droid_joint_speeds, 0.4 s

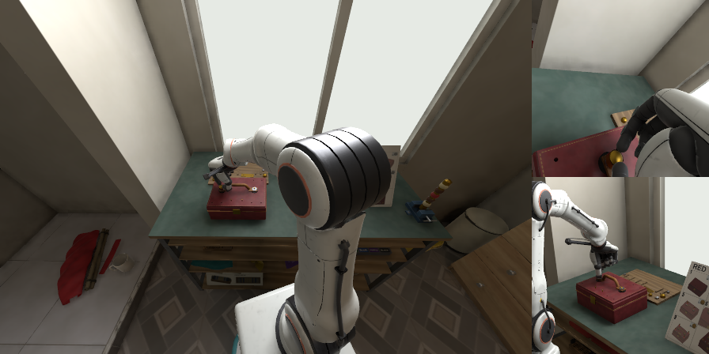R joints -10 8 115 16 24 -37, 630 149 124, 2 1 -100, 93 37 3, 6, tips 21 46 155, 27 84 158, 9 63 99, -14 59 88, -31 58 79. Torso joints 496. Base. Camera 21 132 708, 70 -22 -68, -30 -95 0

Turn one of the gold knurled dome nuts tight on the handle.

[0.00, 0.00, 0.00, 0.01, -0.01, 0.00, 0.90, -0.006, -0.027, 0.005, -0.001, 0.027, 0.006, 0.000, 0.000, 0.000, 0.000, 0.000, 0.000, 0.000, 0.000, 0.000, 0.000, 0.000, 0.000, 0.000]
